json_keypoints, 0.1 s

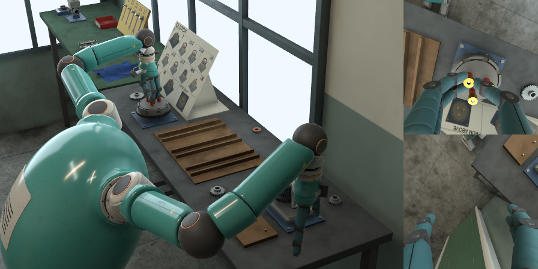R 430 -475 225, 1 1 -100, 65 76 1, 126, tips 0 -75 146, 12 74 147, -12 74 147. L 343 607 107, 0 0 -100, -39 92 0, 8, tips 0 12 145, 12 -13 146, -12 -13 146. Base. Camera -112 -1413 1070, 27 83 -49, 94 -33 -4
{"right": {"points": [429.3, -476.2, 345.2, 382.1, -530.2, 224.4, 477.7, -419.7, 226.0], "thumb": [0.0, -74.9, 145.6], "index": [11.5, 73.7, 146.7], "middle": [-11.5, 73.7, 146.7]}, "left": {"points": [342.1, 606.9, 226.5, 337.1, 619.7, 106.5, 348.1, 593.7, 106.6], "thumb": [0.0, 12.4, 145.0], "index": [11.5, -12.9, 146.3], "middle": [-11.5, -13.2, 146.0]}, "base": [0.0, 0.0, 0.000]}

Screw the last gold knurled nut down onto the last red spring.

{"right": {"points": [429.1, -476.4, 345.0, 381.9, -530.4, 224.2, 477.5, -419.9, 225.8]}, "left": {"points": [343.1, 607.3, 226.9, 344.3, 616.9, 106.9, 342.6, 597.0, 107.0], "thumb": [0.0, 0.0, 139.0], "index": [11.5, -0.4, 141.4], "middle": [-11.5, -1.8, 141.6]}, "base": [0.0, -0.2, 0.000]}
